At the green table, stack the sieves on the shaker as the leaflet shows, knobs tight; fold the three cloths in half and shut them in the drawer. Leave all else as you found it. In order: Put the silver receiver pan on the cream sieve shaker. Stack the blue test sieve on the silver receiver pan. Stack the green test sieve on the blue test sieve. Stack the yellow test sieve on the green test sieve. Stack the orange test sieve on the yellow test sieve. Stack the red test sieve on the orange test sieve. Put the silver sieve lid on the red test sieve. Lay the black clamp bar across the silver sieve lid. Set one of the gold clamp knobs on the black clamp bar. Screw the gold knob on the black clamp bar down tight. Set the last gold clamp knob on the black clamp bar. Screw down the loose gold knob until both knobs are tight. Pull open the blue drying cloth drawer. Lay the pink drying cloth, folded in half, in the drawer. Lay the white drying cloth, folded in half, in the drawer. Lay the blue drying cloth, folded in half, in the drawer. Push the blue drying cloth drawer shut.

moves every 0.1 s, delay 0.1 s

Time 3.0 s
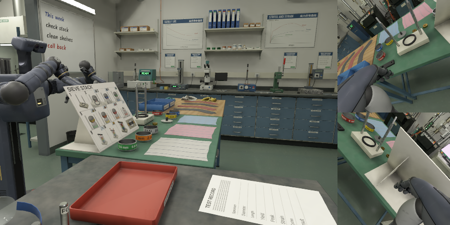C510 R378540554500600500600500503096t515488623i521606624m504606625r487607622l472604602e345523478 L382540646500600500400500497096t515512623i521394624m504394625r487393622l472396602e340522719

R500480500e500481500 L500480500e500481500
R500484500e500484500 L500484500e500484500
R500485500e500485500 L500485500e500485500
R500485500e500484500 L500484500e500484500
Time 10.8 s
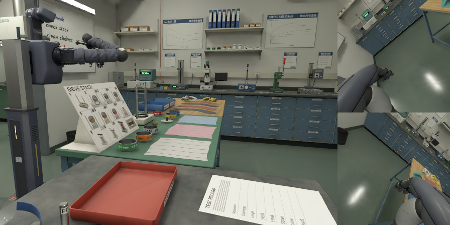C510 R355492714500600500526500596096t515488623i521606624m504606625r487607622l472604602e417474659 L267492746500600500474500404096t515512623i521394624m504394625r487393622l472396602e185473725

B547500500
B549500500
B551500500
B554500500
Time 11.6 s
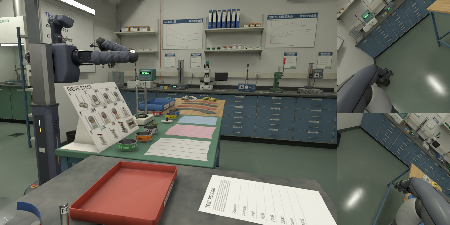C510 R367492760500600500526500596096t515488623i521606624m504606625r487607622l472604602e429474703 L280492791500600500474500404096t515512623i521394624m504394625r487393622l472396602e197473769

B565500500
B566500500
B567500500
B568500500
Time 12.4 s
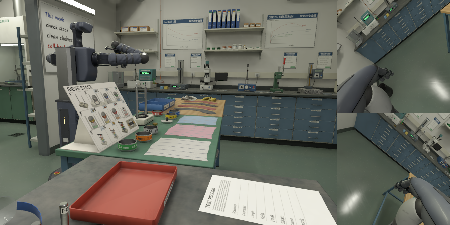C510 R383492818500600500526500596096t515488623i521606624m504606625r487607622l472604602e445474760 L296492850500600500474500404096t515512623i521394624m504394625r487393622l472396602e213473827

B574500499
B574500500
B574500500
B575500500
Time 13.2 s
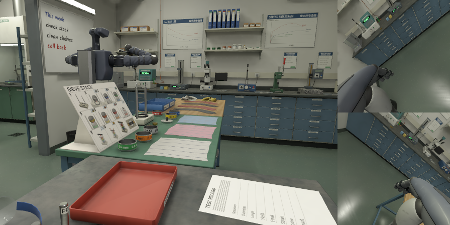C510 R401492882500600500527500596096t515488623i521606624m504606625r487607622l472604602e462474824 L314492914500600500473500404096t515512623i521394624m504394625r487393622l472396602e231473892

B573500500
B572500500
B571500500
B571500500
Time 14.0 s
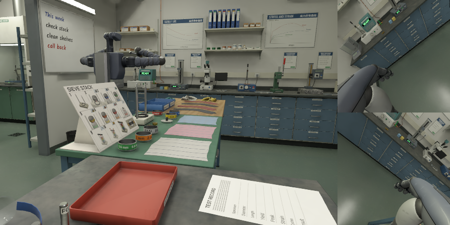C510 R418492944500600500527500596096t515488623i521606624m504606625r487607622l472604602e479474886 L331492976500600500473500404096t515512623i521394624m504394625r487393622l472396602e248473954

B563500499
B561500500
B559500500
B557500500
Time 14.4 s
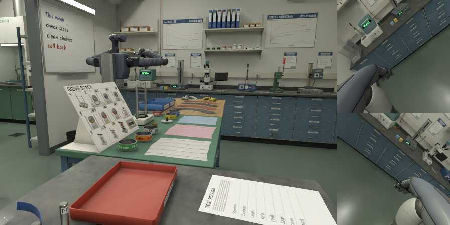C510 R426492970500600500527500596096t515488623i521606624m504606625r487607622l472604602e487474913 L339492999500600500473500404096t515512623i521394624m504394625r487393622l472396602e255473981

B555500500
B553500500
B550500500
B547500500
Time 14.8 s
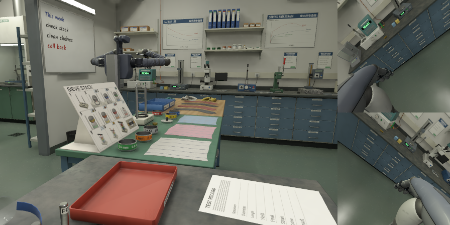C510 R432492994500600500527500596096t515488623i521606624m504606625r487607622l472604602e494474937 L345492999500600500473500404096t515512623i521394624m504394625r487393622l472396602e262473999

B544500500
B542500500
B539500500
B536500499
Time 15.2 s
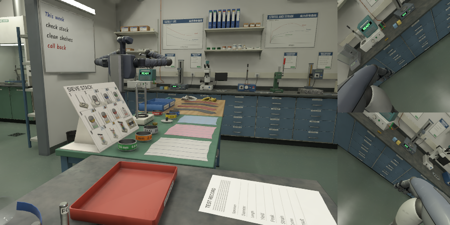C510 R437492999500600500527500596096t515488623i521606624m504606625r487607622l472604602e499474956 L350492999500600500473500404096t515512623i521394624m504394625r487393622l472396602e268473999

B533500499
B530500500
B527500500
B524500500
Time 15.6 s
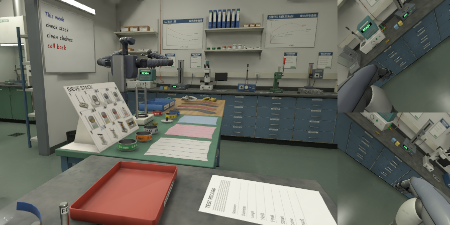C510 R441492999500600500527500596096t515488623i521606624m504606625r487607622l472604602e503474971 L354492999500600500473500404096t515512623i521394624m504394625r487393622l472396602e272473999

B520500500
B517500500
B514500500
B511500500
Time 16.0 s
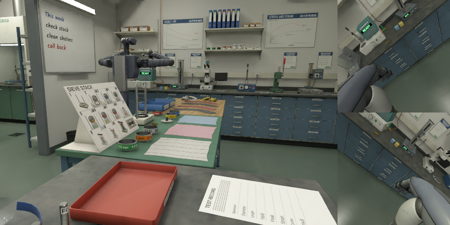C510 R444492999500600500527500596096t515488623i521606624m504606625r487607622l472604602e506474980 L357492999500600500473500404096t515512623i521394624m504394625r487393622l472396602e274473999

B507500500
hold
B502500499
B505500496
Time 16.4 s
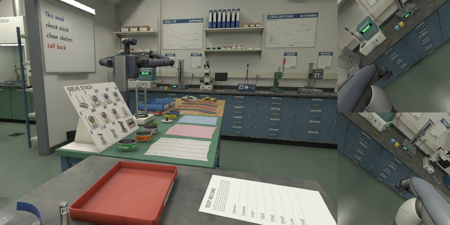C510 R444492999500600500527500596096t515488623i521606624m504606625r487607622l472604602e507474983 L357492999500600500473500404096t515512623i521394624m504394625r487393622l472396602e275473999

B509500491
B514500485
B520499480
B525499476
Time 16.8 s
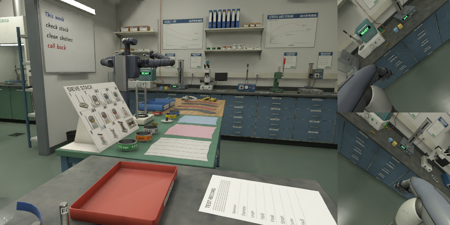C510 R448492999500600500530500595096t515488623i521606624m504606625r487607622l472604602e508474983 L362492999500600500470500405096t515512623i521394624m504394625r487393622l472396602e279473999

B529499473
R501500500 B534499469
L501500501 B538499464
B542498459
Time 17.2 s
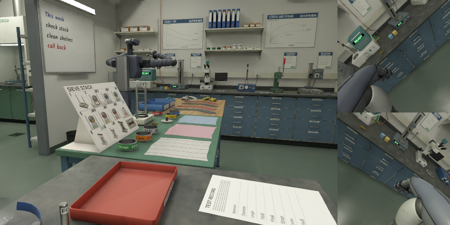C510 R460492999500600500539500592096t515488623i521606624m504606625r487607622l472604602e515474983 L378492999500600500461500408096t515512623i521394624m504394625r487393622l472396602e292473999

B546498455
R502501500 B550498452
B554497449
L501500500 B557497445
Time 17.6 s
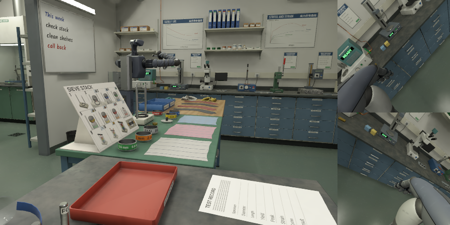C510 R480492999500600500552500586096t515488623i521606624m504606625r487607622l472604602e525474982 L405492999500600500448500414096t515512623i521394624m504394625r487393622l472396602e317473999

B560497444
B563496441
B565496437
B567496437
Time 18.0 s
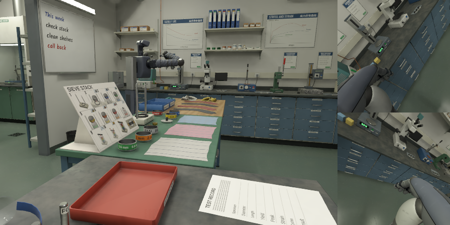C510 R506492999500600500567500574096t515488623i521606624m504606625r487607622l472604602e537474979 L443492999500600500433500426096t515512623i521394624m504394625r487393622l472396602e356473999

B569496435
L501500499 B570495432
R501500499 B571495431
B572495432
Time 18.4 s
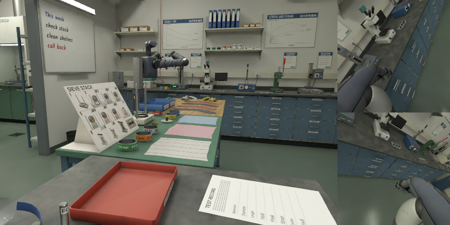C510 R536492999500600500581500559096t515488623i521606624m504606625r487607622l472604602e551474973 L489492999500600500419500441096t515512623i521394624m504394625r487393622l472396602e406473999

B572495432
B572495431
B572495432
B572495432
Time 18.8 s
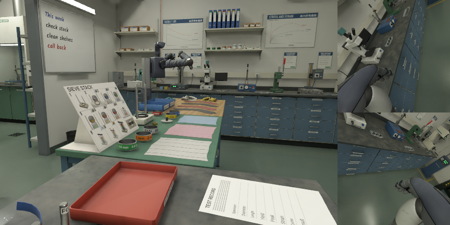C510 R567492999500600500592500540096t515488623i521606624m504606625r487607622l472604602e563474963 L537492999500600500408500460096t515512623i521394624m504394625r487393622l472396602e464473999

B571495433
B569495435
B568495437
B566495438
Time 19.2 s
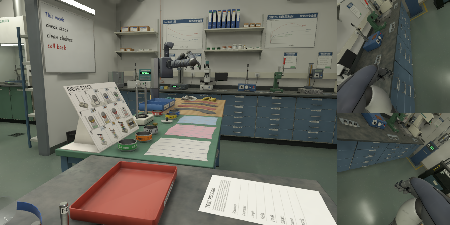C510 R594492999500600500598500520096t515488623i521606624m504606625r487607622l472604602e573474952 L584492999500600500402500480096t515512623i521394624m504394625r487393622l472396602e524473999

B563496441
B560496444
B558496447
B555496450
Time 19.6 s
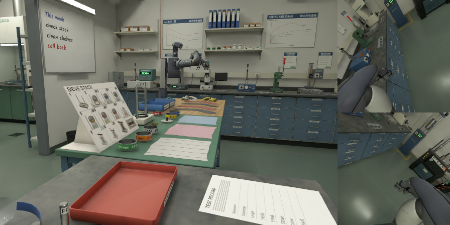C510 R615492999500600500600500500096t515488623i521606624m504606625r487607622l472604602e579474939 L623492999500600500400500500096t515512623i521394624m504394625r487393622l472396602e577473999

B551497455
B547497459
L498499501 B543498463
B539498467
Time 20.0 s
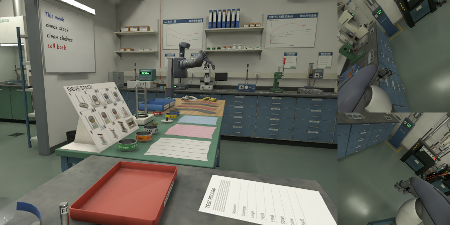C510 R629492995500600500599500485096t515488623i521606624m504606625r487607622l472604602e582474928 L651492999500600500401500515096t515512623i521394624m504394625r487393622l472396602e619473999

B535499471
B531499476
R499500501 B526499480
B521499484
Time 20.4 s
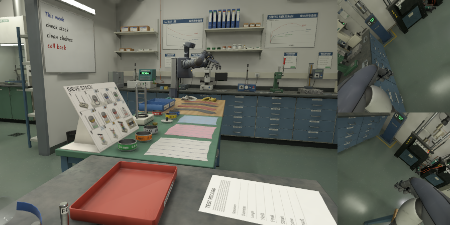C510 R637492983500600500597500475096t515488623i521606624m504606625r487607622l472604602e584474921 L668492999500600500403500525096t515512623i521394624m504394625r487393622l472396602e646473999

R499499501 L498499502 B517500489
B512500493
B506500495
B503500497
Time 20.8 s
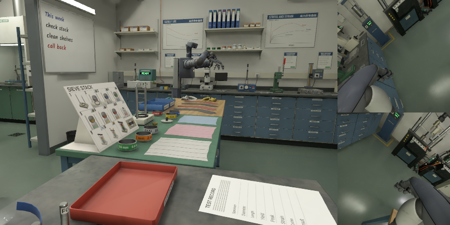C510 R642492979500600500596500472096t515488623i521606624m504606625r487607622l472604602e586474917 L675492999500600500404500528096t515512623i521394624m504394625r487393622l472396602e658473999

B506500498
B513500498
L502501498 B521500499
B530500502
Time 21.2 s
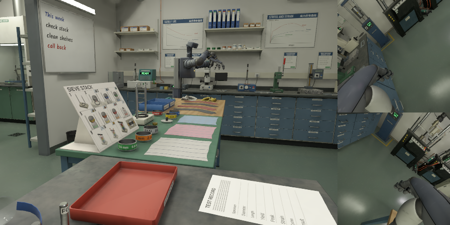C510 R643491977500600500596500471096t515488623i521606624m504606625r487607622l472604602e588474916 L678491999500600500404501529096t515512623i521394624m504394625r487393622l472396602e662473999

L504502499 B538500505
B544500506
B550501506
B555501505
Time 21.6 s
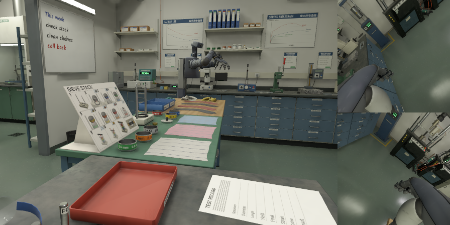C510 R661492971500600500596500470096t515488623i521606624m504606625r487607622l472604602e603474911 L696492999500600500404500530096t515512623i521394624m504394625r487393622l472396602e677473999

B560501503
B564501502
B566501502
B568501501
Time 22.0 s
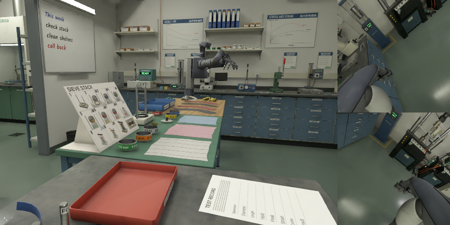C510 R688492964500600500596500471096t515488623i521606624m504606625r487607622l472604602e629474904 L722492999500600500404500529096t515512623i521394624m504394625r487393622l472396602e702473999

B569501501
B568501500
B567501499
B564501499
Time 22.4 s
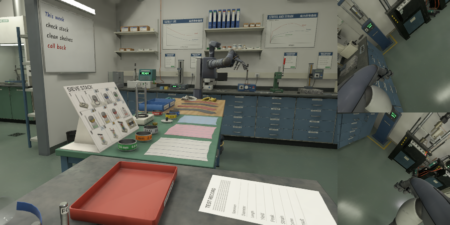C510 R718492955500600500596500471096t515488623i521606624m504606625r487607622l472604602e659474895 L751492999500600500404500528096t515512623i521394624m504394625r487393622l472396602e731473999

B561501498
B557500498
B551500498
B545500499
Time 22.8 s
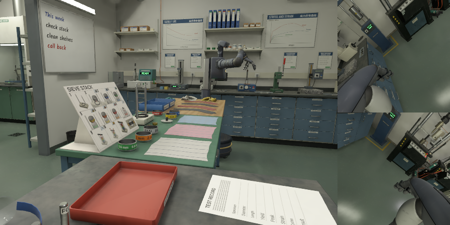C510 R743492948500600500596500471096t515488623i521606624m504606625r487607622l472604602e685474887 L777492999500600500404500529096t515512623i521394624m504394625r487393622l472396602e757473999

B539500500
B532500500
B523500500
B515500500
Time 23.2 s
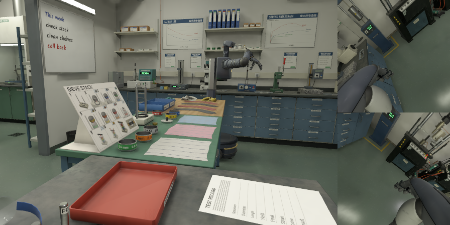C510 R759492943500600500596500471096t515488623i521606624m504606625r487607622l472604602e702474882 L793492999500600500404500529096t515512623i521394624m504394625r487393622l472396602e775473999

B507500500
hold
hold
hold
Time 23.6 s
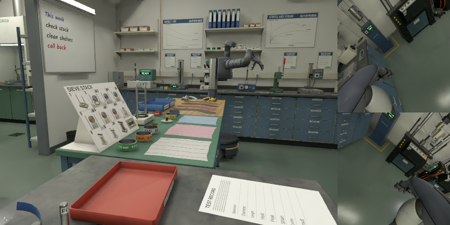C510 R761492942500600500596500471096t515488623i521606624m504606625r487607622l472604602e706474881 L795492999500600500404500529096t515512623i521394624m504394625r487393622l472396602e778473999

hold
hold
hold
hold
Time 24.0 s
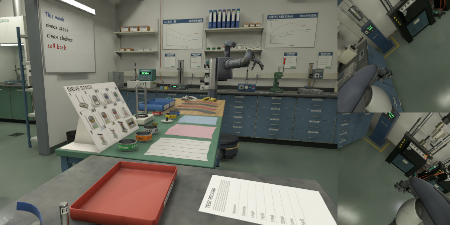C510 R761492942500600500596500471096t515488623i521606624m504606625r487607622l472604602e706474881 L795492999500600500404500529096t515512623i521394624m504394625r487393622l472396602e778473999

hold
B506500500
B519500500
B534500500
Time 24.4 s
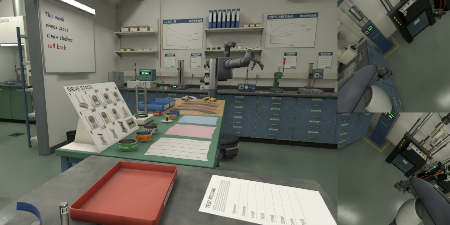C510 R762491942500600500596500471096t515488623i521606624m504606625r487607622l472604602e707474881 L796491999500600500404500529096t515512623i521394624m504394625r487393622l472396602e779473999

B546500500
B550500500
B547500500
B537500500
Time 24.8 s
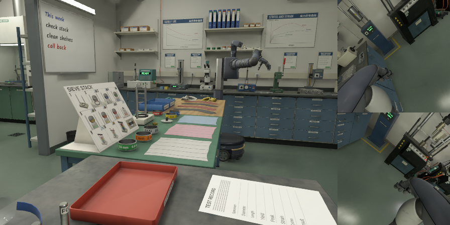C510 R783492936500600500596500471096t515488623i521606624m504606625r487607622l472604602e724474875 L817492999500600500404500529096t515512623i521394624m504394625r487393622l472396602e797473999

B522500500
B508500500
B503500497
B507500493
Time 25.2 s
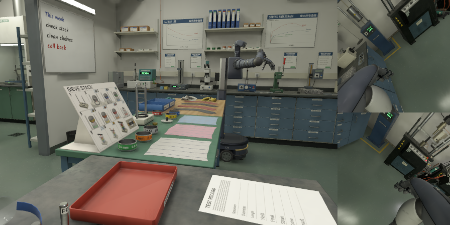C510 R791492933500600500596500471096t515488623i521606624m504606625r487607622l472604602e735474872 L824492999500600500404500529096t515512623i521394624m504394625r487393622l472396602e808473999

B512500489
B517500485
B522500480
B527499476
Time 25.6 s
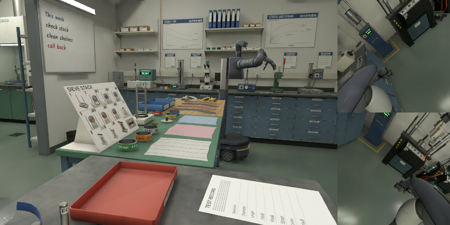C510 R793492929500600500595500468096t515488623i521606624m504606625r487607622l472604602e736474870 L830492999500600500405500532096t515512623i521394624m504394625r487393622l472396602e815473999

B531499473
B535499471
B539499468
R501501499 L502501498 B542499463
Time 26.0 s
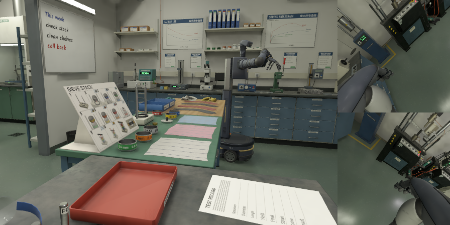C510 R799492917500600500591500459096t515488623i521606624m504606625r487607622l472604602e737474864 L843492998500600500409500540096t515512623i521394624m504394625r487393622l472396602e835473999

B546498460
B550498456
B553498455
B556497452
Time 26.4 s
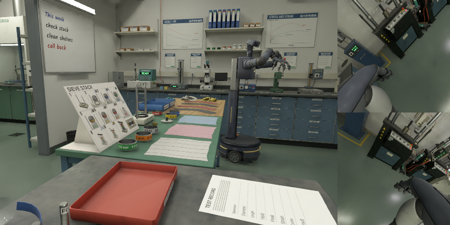C510 R806492898500600500585500448096t515488623i521606624m504606625r487607622l472604602e737474854 L861492973500600500415500552096t515512623i521394624m504394625r487393622l472396602e863473999

R501500499 B559497449
B562497448
B564497446
B566496443
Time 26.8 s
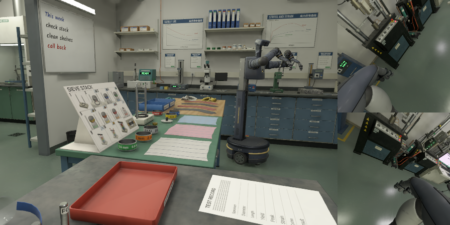C510 R812492873500600500576500435096t515488623i521606624m504606625r487607622l472604602e737474841 L879492939500600500424500565096t515512623i521394624m504394625r487393622l472396602e893473999

B568496441
B569496441
B571496440
B572496439
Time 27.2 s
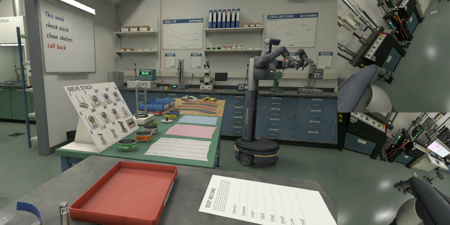C510 R814492844500600500562500422096t515488623i521606624m504606625r487607622l472604602e734474827 L891492896500600500437500578096t515512623i521394624m504394625r487393622l472396602e921473979

B572495438
B573495437
B573495439
B573496440
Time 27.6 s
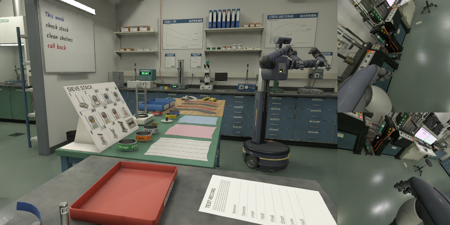C510 R810492814500600500546500411096t515488623i521606624m504606625r487607622l472604602e728474813 L895492849500600500454500589096t515512623i521394624m504394625r487393622l472396602e942473925

B572495440
B571495439
R498500500 B570495440
B569496443
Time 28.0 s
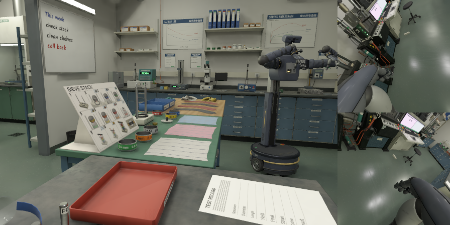C510 R800492785500600500528500404096t515488623i521606624m504606625r487607622l472604602e719474800 L891492803500600500472500596096t515512623i521394624m504394625r487393622l472396602e951473868

B567496444
B565496445
B563496447
B561496450
